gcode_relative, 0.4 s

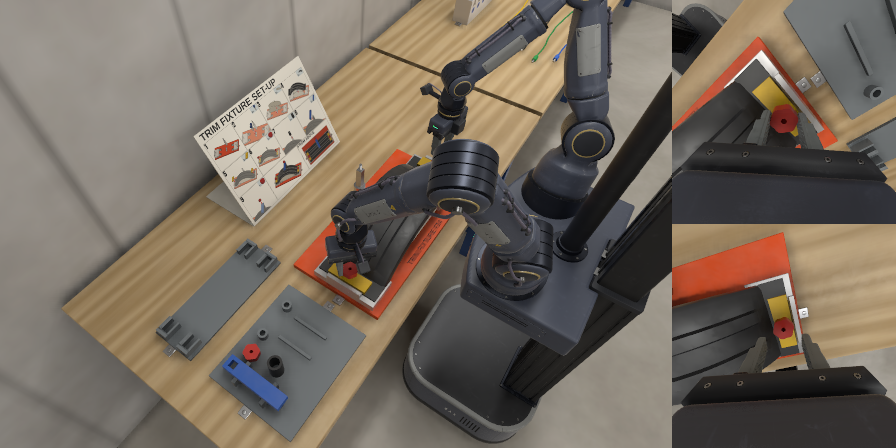R 379 -107 132, 0 0 -100, -16 -99 0, 50. L 379 346 82, 0 0 -100, 70 72 0, 38. Base. Camera 66 834 1046, 35 -48 -80, -81 -58 -1

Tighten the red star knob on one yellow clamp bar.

T1 G91 G1 X-0.3 Y0.3 Z-5.2
T2 G91 G1 X0.1 Y0.0 Z-1.5 A0.0 B0.0 C0.0 S28.1
